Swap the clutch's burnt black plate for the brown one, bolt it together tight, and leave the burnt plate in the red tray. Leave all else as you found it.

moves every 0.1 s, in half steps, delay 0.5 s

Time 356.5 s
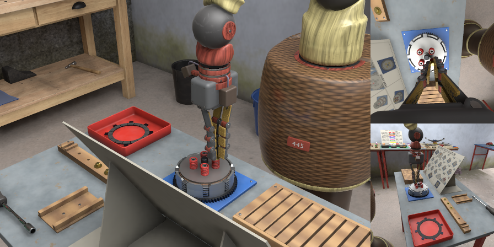C529 R511632453500600500581500559008e552475491

R501502504502626501500
R503502503502626501500
R503502503500626500500
R503502503499626502500
R503502503500626500500
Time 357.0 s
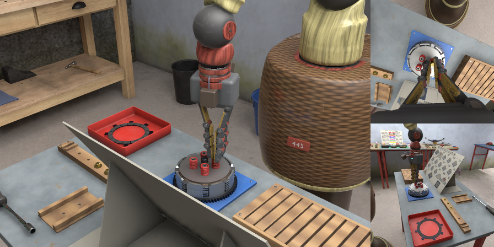C529 R511632453500600500588500453008e552475491

R501502503502626501500
R501502503500626500500
R501502503500626500500
R501502503500626500500
R502502501502624501500
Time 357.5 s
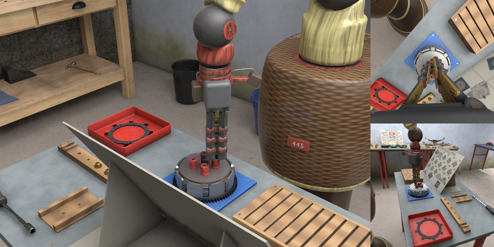C529 R511632453500600500496500400008e553475491

R502502501502624501500
R501502503502618501500
R501502503500578500500
hold
R501502503500506500500
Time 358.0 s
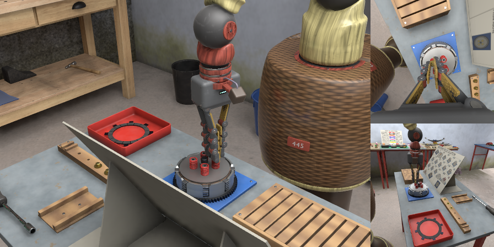C529 R511632453500600500408500460008e552475491

hold
hold
R501502503500500500510
R501502503500500500508
hold
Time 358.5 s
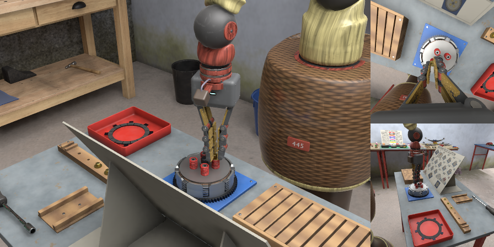C529 R511632453500600500407500536008e553475491

hold
hold
hold
R503500503500492500500
R501490504500454500500
R501482504500412500500
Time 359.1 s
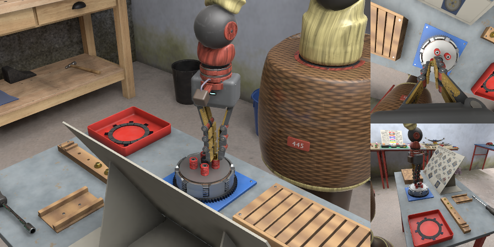C529 R511632453500600500407500536011e553475491

R501482504500388500500
R503490503500384500500
R501496503500384500500
R499498502501384498500
R499498502499384497500
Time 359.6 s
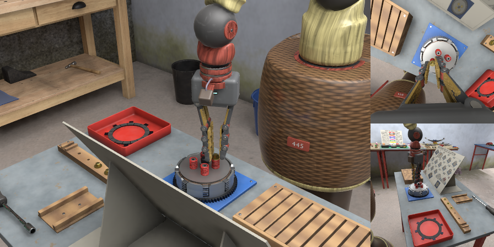C529 R511632453500600500401500516016e553474491

R499498502498384499500
R501496503498384499500
R501496503500384500500
R499496502500384500500
R499498502500384500500
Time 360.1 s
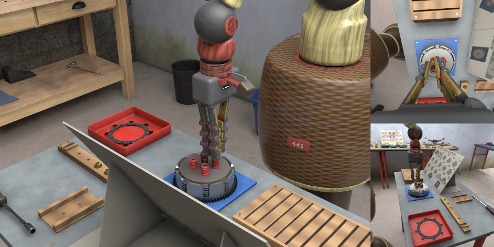C529 R511630453500600500436500423016e554473492

R499498502500384500500
R502498501500384500500
R502498501498384499500
R502498501498384499500
R499496502500384500500
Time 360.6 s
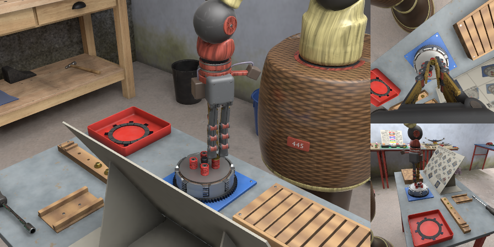C529 R511630453500600500534500406016e554473493

R499496502500384500500
R500496500500384500500
R502500501500384500500
R502506501500384500500
R501514503500390500500
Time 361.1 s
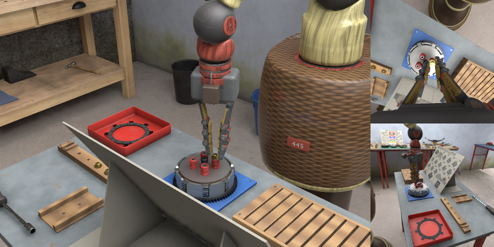C529 R511630453500600500598500482016e554473493

R501510503498430499500
R501504503500472500500
R501500503500496500500
hold
hold
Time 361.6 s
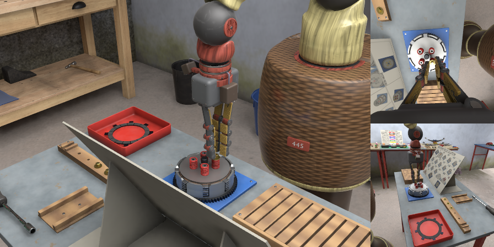C529 R511631453500600500565500576016e553474492

R501498503500502500492
R501498503500502500492
R501500503500500500492
hold
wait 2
R501498503500502500491
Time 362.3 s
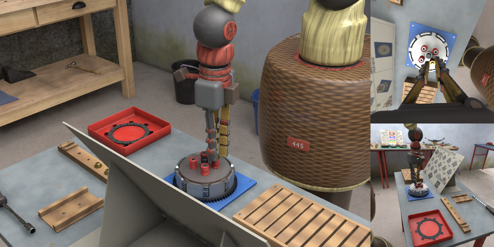C529 R511632453500600500548500588016e553475491

hold
R501498503500500500500
hold
hold
hold
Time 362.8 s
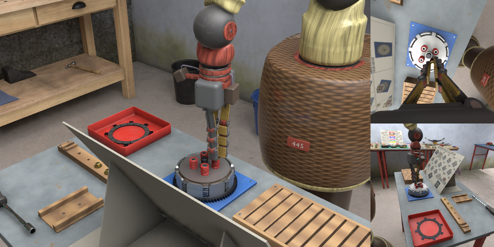C529 R511632453500600500547500588008e552475491

hold
hold
R501498503500508500500
R501498503500550500500
R499498504500594500500
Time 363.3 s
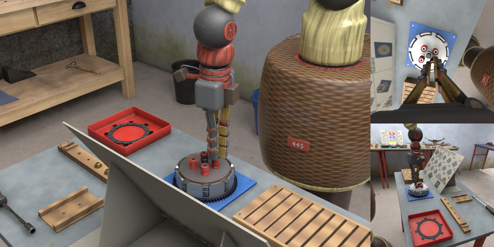C529 R511632453500600500548500588007e553475491

R499498504500618500500
R501498504500624500500
R501498504502624501500
R501498504502624501500
R501498503500624500500
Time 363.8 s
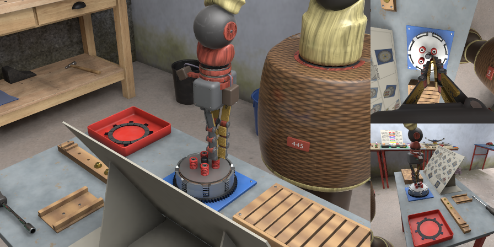C529 R511633453500600500567500575006e553475491

R501498503500624500500
R501498503500624500500
R501498503500624500500
R501498503500624500500
R501498503502624501500
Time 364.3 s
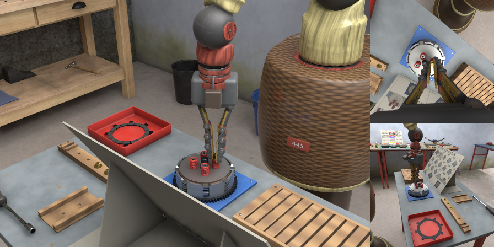C529 R511633453500600500597500474006e552475491

R501498503502624501500
R501498503502624501500
R501498503499624502500
R501498503499624502500
R502498501502624501500
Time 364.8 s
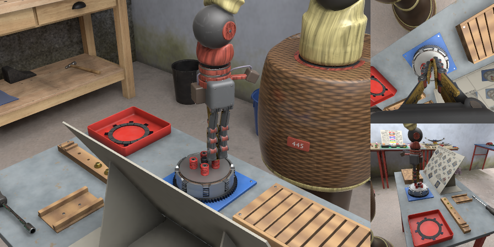C529 R511633453500600500520500402006e552475492

R502498501502624501500
R502498501502622501500
R501498503500616500500
R501498503500576500500
hold
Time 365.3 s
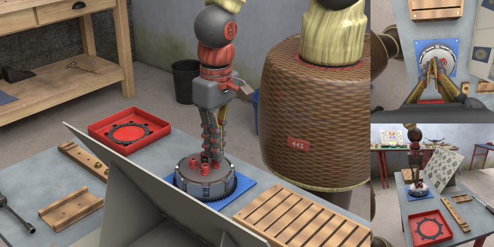C529 R511633453500600500421500439006e553475492

hold
hold
R501498503500500500510
hold
hold
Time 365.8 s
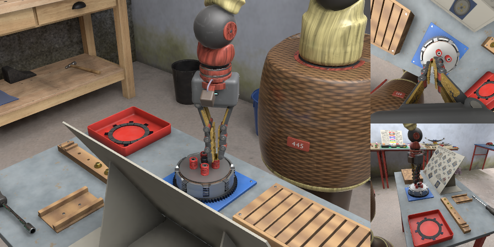C529 R512633453500600500403500522006e553475491

hold
hold
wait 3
R499494502500474500500
R499486502500428500500
R497482501500392500500
